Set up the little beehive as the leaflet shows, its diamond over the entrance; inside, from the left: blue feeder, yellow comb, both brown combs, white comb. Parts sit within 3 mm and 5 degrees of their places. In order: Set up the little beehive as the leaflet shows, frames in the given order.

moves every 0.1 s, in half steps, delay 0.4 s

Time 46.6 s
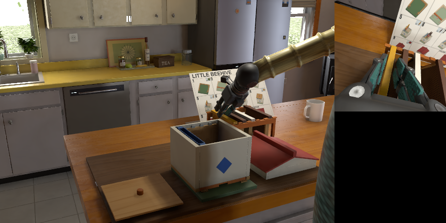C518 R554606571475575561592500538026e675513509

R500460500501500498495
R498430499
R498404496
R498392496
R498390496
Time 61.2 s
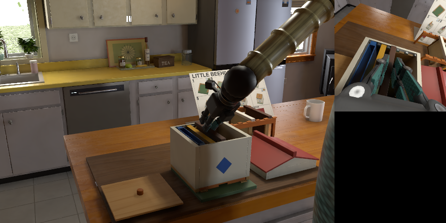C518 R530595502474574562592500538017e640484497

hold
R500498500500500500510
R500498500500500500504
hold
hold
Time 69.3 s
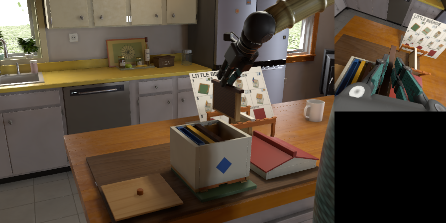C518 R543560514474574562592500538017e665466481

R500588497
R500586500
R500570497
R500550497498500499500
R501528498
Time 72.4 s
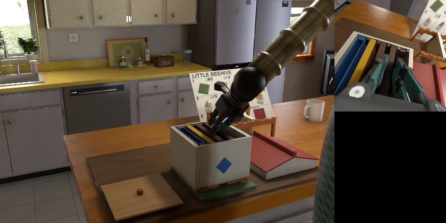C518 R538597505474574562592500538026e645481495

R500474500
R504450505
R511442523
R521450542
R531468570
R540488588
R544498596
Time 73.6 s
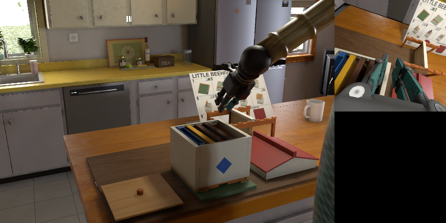C518 R549584528474575561592500538022e668480493

R545500597
R544498596
R543502593
R541506589
R532524568
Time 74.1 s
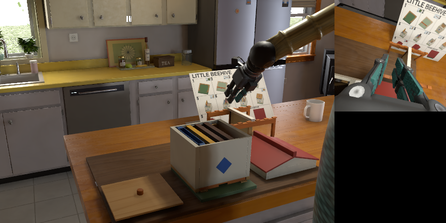C518 R562584556474575561592500538022e681486494

R521540543
R509544519
R501532506
R498516499
hold
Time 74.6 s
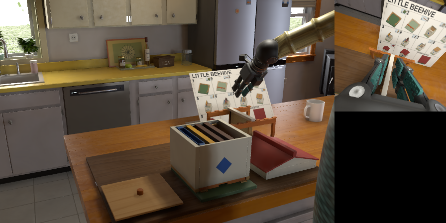C518 R573589578474575561592500538022e685493497

hold
R498500499
hold
hold
hold
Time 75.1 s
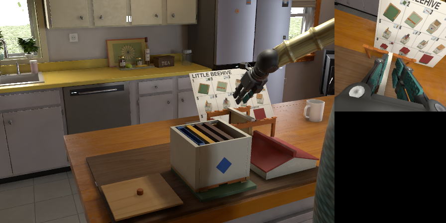C518 R573594580474575562592500538022e685495498

R498516499500500500505
R497536498
R498542499
R498538499
R498528499
R498520499
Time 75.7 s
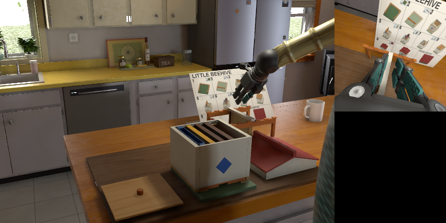C518 R573596580474575562592500538024e684496499

R498510499
hold
hold
hold
hold
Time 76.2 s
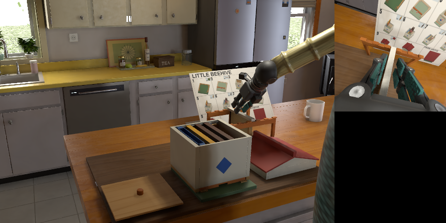C518 R573605580474575562592500538027e683501502

R500500500501500498487
hold
R498498499500500500500
hold
R500486500
R500462500500500500495
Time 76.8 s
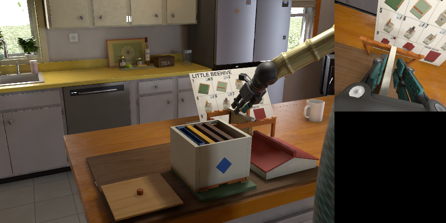C518 R573606580475574562592500538017e682501502

R500434497
R500410497
R498396499
R497394498
R494406488
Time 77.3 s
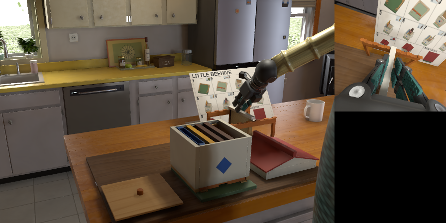C518 R573600580475574562592500538017e684497499

R487422471
R479442447
R471464424
R464478410
R462482403
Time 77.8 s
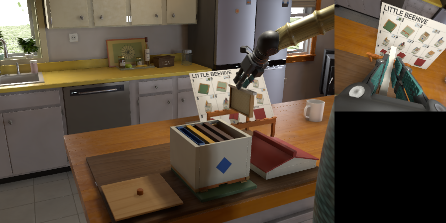C518 R572574578474575562592500538017e687485491

R461484400
R463486401
R460486402
R460484402
R461486400
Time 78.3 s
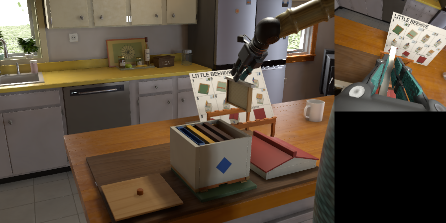C518 R564565556475574562592500538017e684475485

R463486401
R464490407
R465496413
R471514427
R481540451
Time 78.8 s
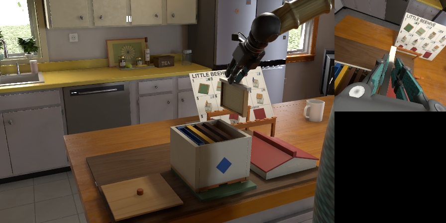C518 R553561529475574562592500538017e675465479

R489566475
R496584492
R498590499
R500586497
R500570497
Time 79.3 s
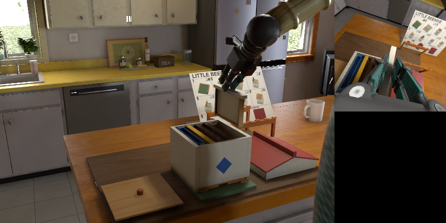C518 R546566510475574562592500538017e663462479

R501550498
R501528498
R501512498
hold
R498498499
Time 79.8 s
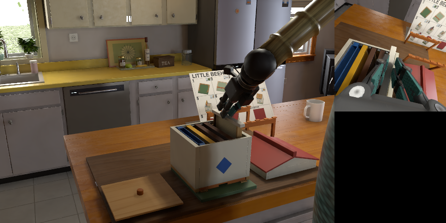C518 R546588509475574562592500538017e654472488

hold
hold
hold
R498506499502498501500
R498510499505498504500
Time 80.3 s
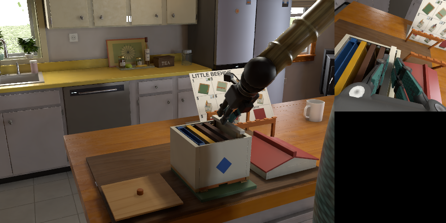C518 R546590509475574562592500538017e654472489

R500512500
R501508498502500501500
R501504496
R502502494
R500504497498500499500
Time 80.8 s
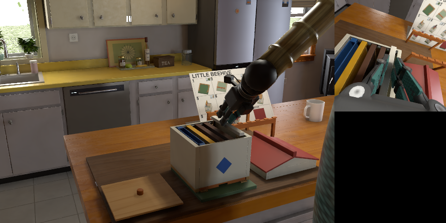C518 R546592509473573563592501539017e653474490

R498506499494500498500
hold
R500500500498500499500
hold
hold
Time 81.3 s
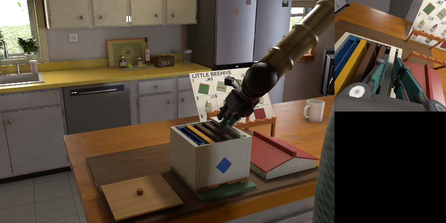C518 R546594509473574562592501539017e653475491

R498498499500500500510
R500498500500500500508
hold
hold
hold
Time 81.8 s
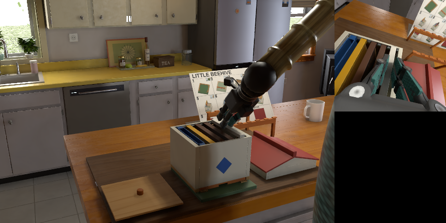C518 R546594509474574561592500539018e653475491

hold
hold
hold
hold
hold
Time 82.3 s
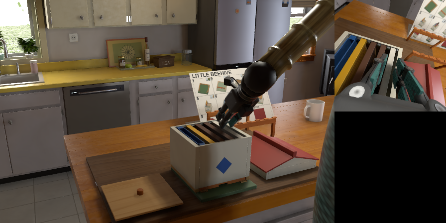C518 R546594509474574561592500539025e653475491

hold
R498478496
R494454495500498500500
R481446489500494500500
R465456480500492500500
R442476468498490499500
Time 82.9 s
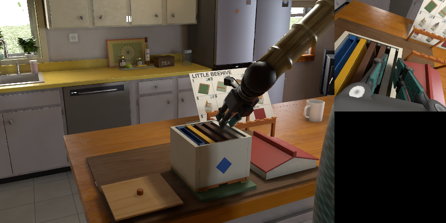C518 R546593509474574561592500539025e654474490

R421498455498484499500
R410510450500482500500
R412514448500482500500
R413512449500482500500
R412514448500480500500
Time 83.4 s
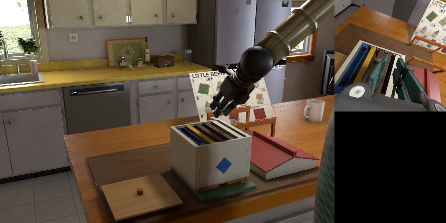C518 R536583503469575559589500546025e647468486

R410514447500480500500
R409514449499480502500
R410514450499482502500
R413514449500482500500e425516488
R416518452500482500500e428518487
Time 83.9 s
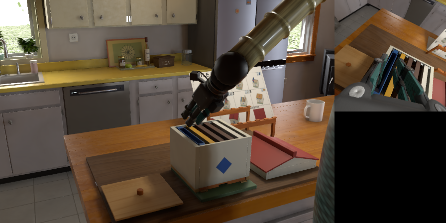C518 R511586489460575553580500560025e624471485

R421526455499482502500e433524493
R434536462499484502500e437532499
R446548468500488500500e442540502
R457558474500490500500e447548508
R465568480499492502500e452552512
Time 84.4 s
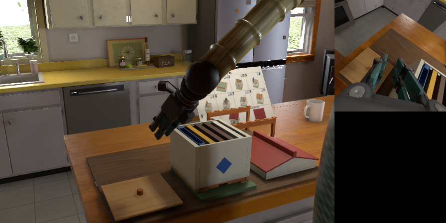C518 R487591476453576545569500573025e604476482

R478572489
R489570495500498500500
R497556498500498500500
R501536498
R501518498
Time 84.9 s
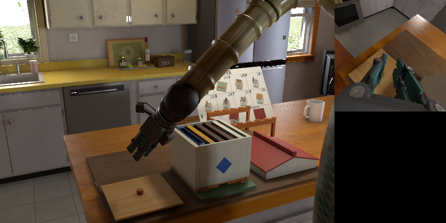C518 R474606468449576540561500579025e589489484

hold
hold
hold
hold
R501520498500500500512
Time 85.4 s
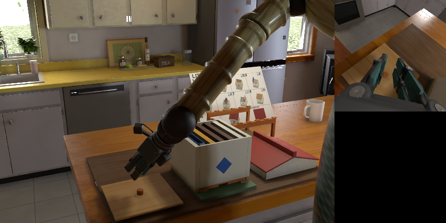C518 R474617468448576539561500579025e586495486

R501540498
R500546500
R500540500502502501500
R501532498
R501524498
R500512500
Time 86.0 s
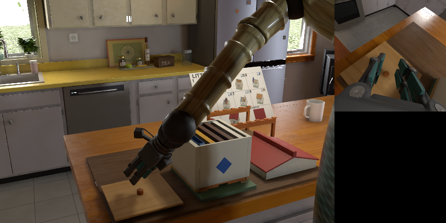C518 R474623468448576539561500579037e584501488

hold
R501500498
hold
hold
hold
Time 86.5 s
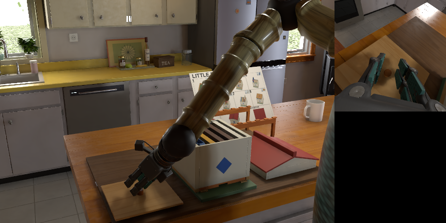C518 R474629468448575540561500579037e582505489

R500500500500500500475
hold
hold
hold
hold
hold
